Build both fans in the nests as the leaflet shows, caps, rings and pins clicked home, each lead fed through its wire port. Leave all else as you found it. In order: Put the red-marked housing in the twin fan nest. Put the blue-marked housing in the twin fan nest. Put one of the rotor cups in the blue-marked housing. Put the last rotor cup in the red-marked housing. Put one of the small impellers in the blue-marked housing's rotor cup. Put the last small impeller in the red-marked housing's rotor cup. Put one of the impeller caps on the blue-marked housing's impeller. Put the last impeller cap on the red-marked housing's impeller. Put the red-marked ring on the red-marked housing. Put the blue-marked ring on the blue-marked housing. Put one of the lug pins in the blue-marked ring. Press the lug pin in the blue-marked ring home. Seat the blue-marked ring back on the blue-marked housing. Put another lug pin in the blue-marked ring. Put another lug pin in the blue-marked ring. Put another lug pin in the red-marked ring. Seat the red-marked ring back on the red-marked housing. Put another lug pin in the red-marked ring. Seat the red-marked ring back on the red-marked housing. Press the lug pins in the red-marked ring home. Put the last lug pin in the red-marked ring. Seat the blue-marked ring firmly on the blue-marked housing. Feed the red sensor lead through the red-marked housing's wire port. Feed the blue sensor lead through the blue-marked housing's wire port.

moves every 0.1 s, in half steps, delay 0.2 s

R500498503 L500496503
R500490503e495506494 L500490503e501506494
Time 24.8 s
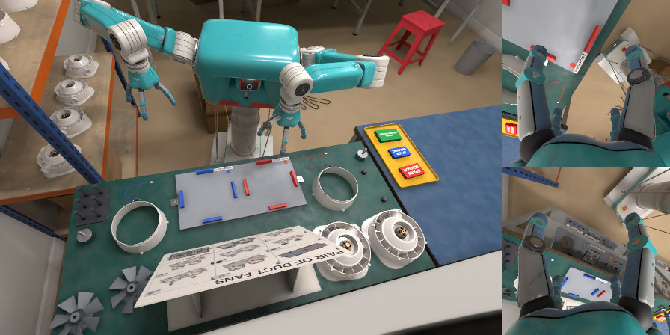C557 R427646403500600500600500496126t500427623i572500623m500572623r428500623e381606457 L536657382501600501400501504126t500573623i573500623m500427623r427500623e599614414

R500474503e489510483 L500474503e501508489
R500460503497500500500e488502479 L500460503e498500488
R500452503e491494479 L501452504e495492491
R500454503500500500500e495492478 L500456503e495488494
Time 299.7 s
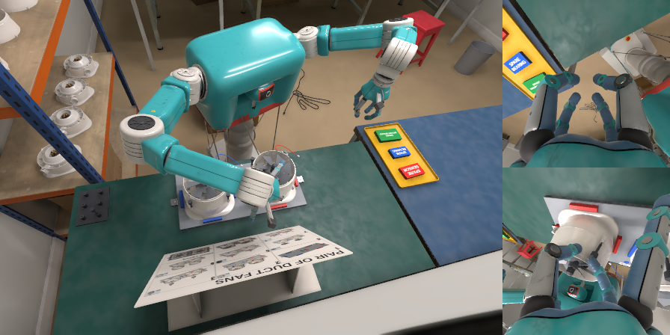C557 R523661332525587542415500552017t500482623i596500609m500513621r408500612e445618341 L605647403500600500414500449031t500522623i522500623m500478623r478500623e635612466

hold
hold
hold
Rm500517503
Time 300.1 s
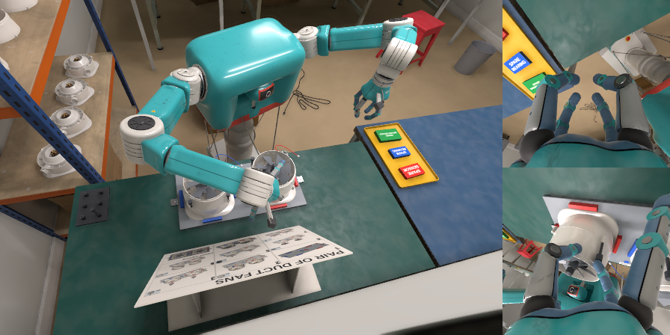C557 R523661332525587542415499552029t500482623i596500609m500525625r408500612e445618341 L605647403500600500414500449031t500522623i522500623m500478623r478500623e635612466

Rm500515503
Rm500513503
Rm500511503
Rm500510503
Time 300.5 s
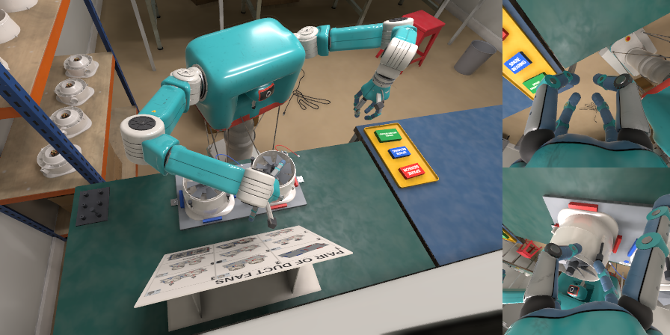C557 R523661332524587542415498552030t500482623i596500609m500526626r408500612e445618341 L605647403500600500414500449031t500522623i522500623m500478623r478500623e635612466

Rm500508503
Rm500507502
Rm500506502
Rm500504502
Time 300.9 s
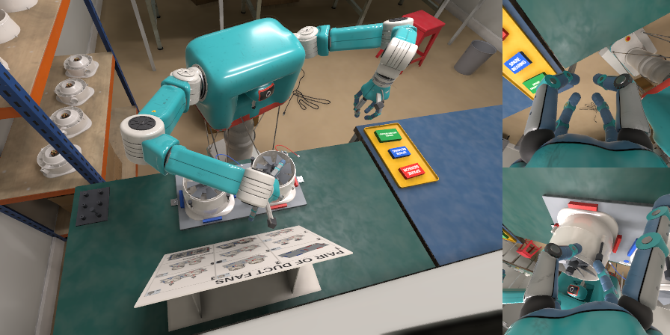C557 R523661332524587543415498552029t500482623i596500609m500525625r408500612e445618341 L605647403500600500414500449031t500522623i522500623m500478623r478500623e635612466

Rm500504502
Rm500503502
Rm500503502
Rm500503502
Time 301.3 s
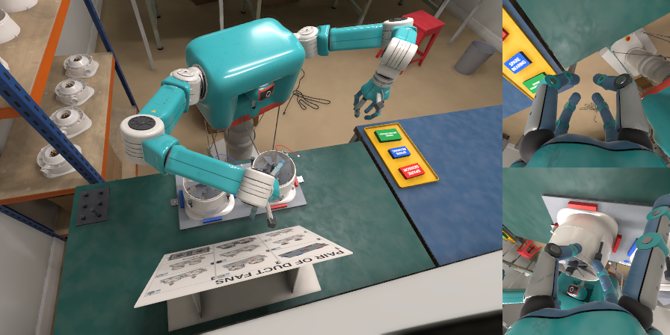C557 R523661332524587543415498552027t500482623i596500609m500522625r408500612e445618341 L605647403500600500414500449031t500522623i522500623m500478623r478500623e635612466

Rm500503502
hold
Rm500503502
hold
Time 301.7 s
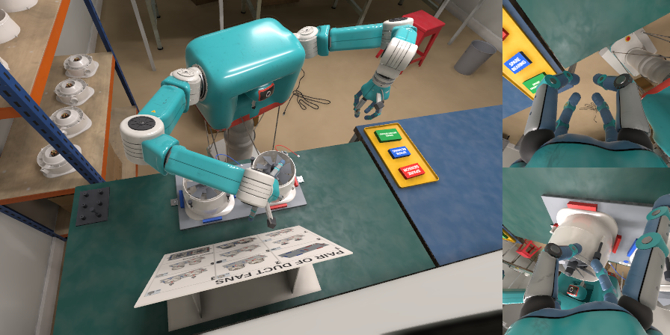C557 R523661332524587542414498552024t500482623i596500609m500520624r408500612e445618341 L605647403500600500414500449031t500522623i522500623m500478623r478500623e635612466

hold
R499516498
R499518498m500503502
hold
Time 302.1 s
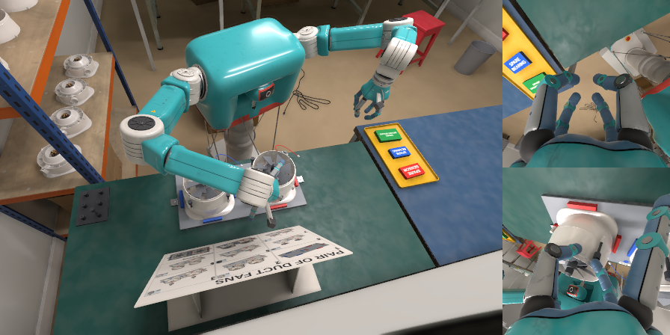C557 R523661332524587542414498552023t500482623i596500609m500519623r408500612e445618341 L605647403500600500414500449031t500522623i522500623m500478623r478500623e635612466

Rm500502502
Rm500502503
hold
hold
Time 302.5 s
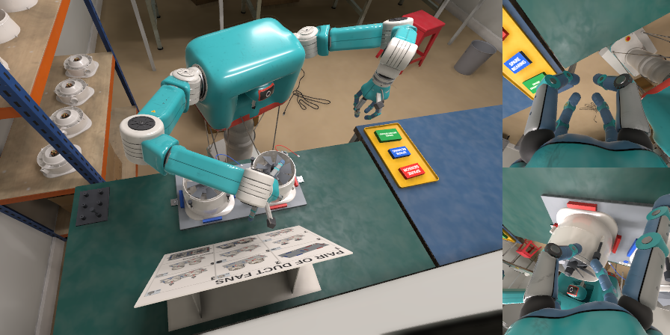C557 R523662332524587543414498552023t500482623i596500609m500519623r408500612e445618341 L605647403500600500414500449031t500522623i522500623m500478623r478500623e635612466

hold
R500520500
hold
R499522498m500503502
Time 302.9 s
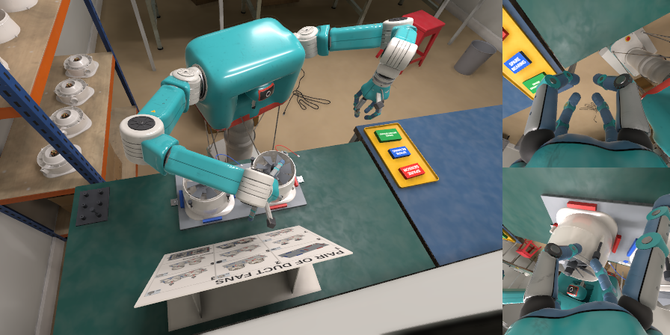C557 R522662332524587543414498552022t500482623i596500609m500518623r408500612e445618341 L605647403500600500414500449031t500522623i522500623m500478623r478500623e635612466

hold
hold
R500522497m500504503
hold
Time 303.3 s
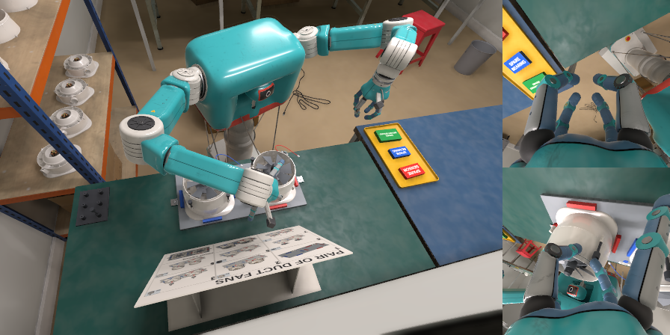C557 R522662332524587543414498552022t500482623i596500609m500517623r408500612e445618341 L605647404500600500414500449031t500522623i522500623m500478623r478500623e635612466

hold
R500524497m500504503
hold
R499524498
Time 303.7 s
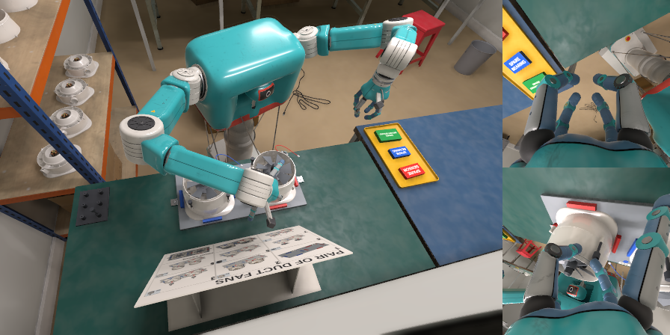C557 R522662332524587543414498552022t500482623i596500609m500517623r408500612e445618341 L605647404500600500414500449031t500522623i522500623m500478623r478500623e635612466

R499524498m500507504
hold
Rm500508505
Rm500509505
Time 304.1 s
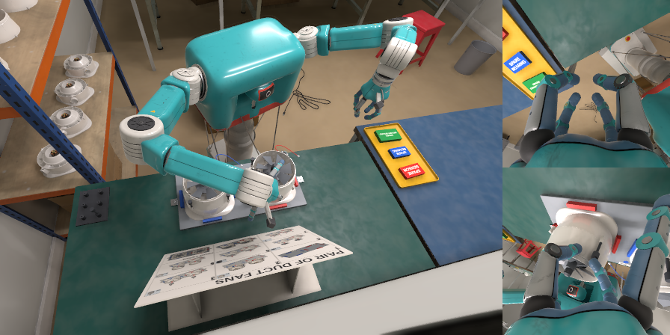C557 R522662332524587543414498552020t500482623i596500609m500515622r408500612e445618341 L605647404500600500414500449031t500522623i522500623m500478623r478500623e635612466

hold
Rm500510505r498500498
Rm500510506
R499520498m500511506
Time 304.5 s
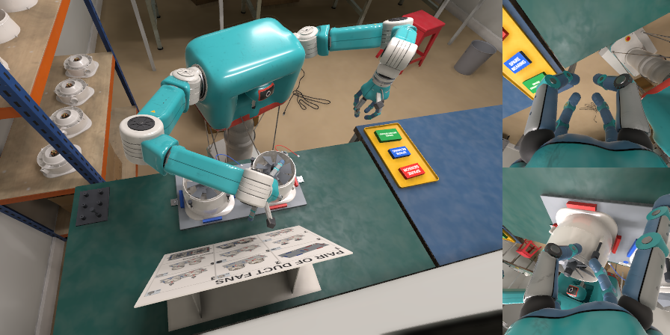C557 R522662332524587543414499552020t500482623i596500609m500515622r408500612e445618341 L605647404500600500414500449031t500522623i522500623m500478623r478500623e635612466

R499504498r498500498
R499488498m500512506
R491488508497496500500
R481494515496494498500m500505501r496500497
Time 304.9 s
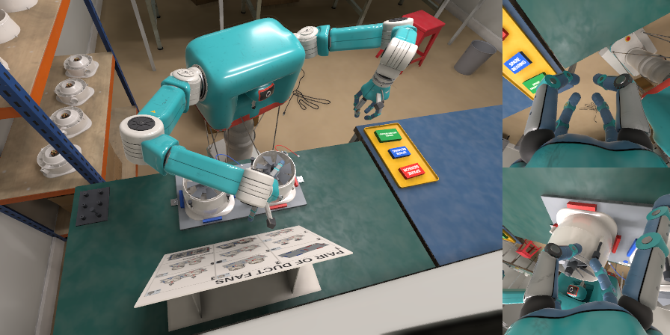C557 R523662332524587542415498552021t500482623i596500609m500517623r409500613e445618341 L605647403500600500414500449031t500522623i522500623m500478623r478500623e635612466

R482504512496496498500m500495497
R486514509497496497500m500492496
R492518506r497500497
R497514503m500496498r497500497e496498501
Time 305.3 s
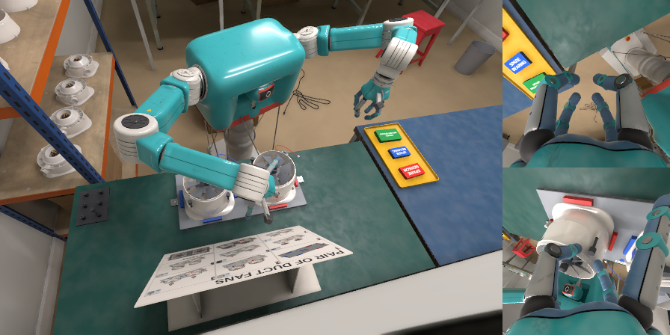C557 R520662334523588541413500549028t500482623i596500609m500523626r407500612e442617341 L605647403500600500414500449031t500522623i522500623m500478623r478500623e635612466

R498506501r497500497
hold
hold
hold
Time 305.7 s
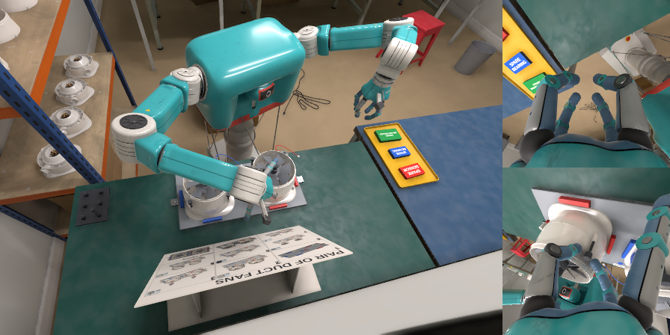C557 R519664334524588541412501548023t500482623i596500609m500518623r407500611e440617342 L605647403500600500414500449031t500522623i522500623m500478623r478500623e635612466

Rt500499500m500501500
hold
hold
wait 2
R498492501
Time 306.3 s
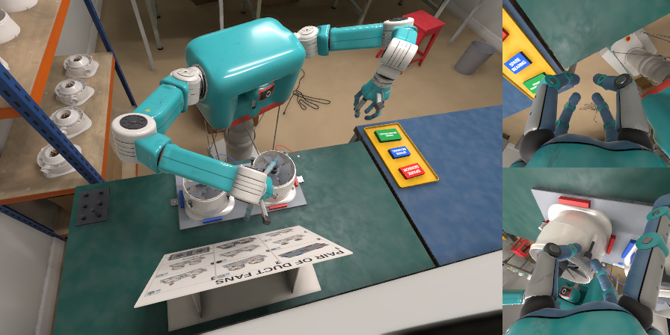C557 R519664334524588541412501548024t500481623i596500609m500519623r407500611e440618342 L605647403500600500414500449031t500522623i522500623m500478623r478500623e635612466

R498484501
R498478501498502501500
R500478503500504503500
R500478503501504502500
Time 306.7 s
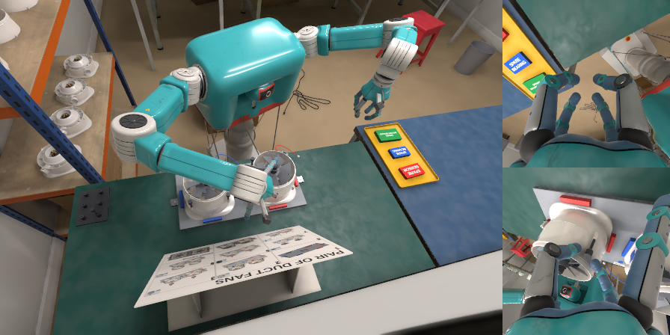C557 R519662334524588541413501549024t500481623i596500609m500519623r407500611e440617342 L605647403500600500414500449031t500522623i522500623m500478623r478500623e635612466

R500478503
R498484501500502500500
hold
hold
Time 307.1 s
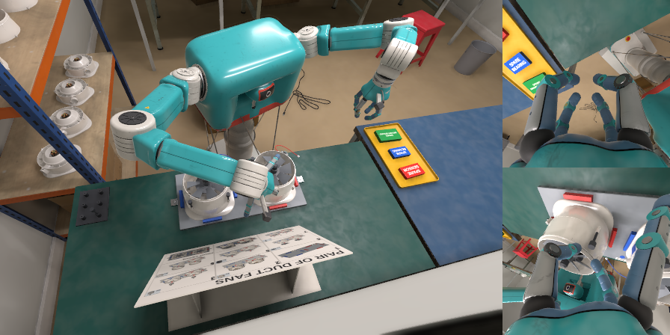C557 R519658334524588541414500551024t500481623i596500609m500519623r407500611e440615342 L605647403500600500414500449031t500522623i522500623m500478623r478500623e635612466

hold
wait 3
R498506504
R496514508
R497518505499500498500
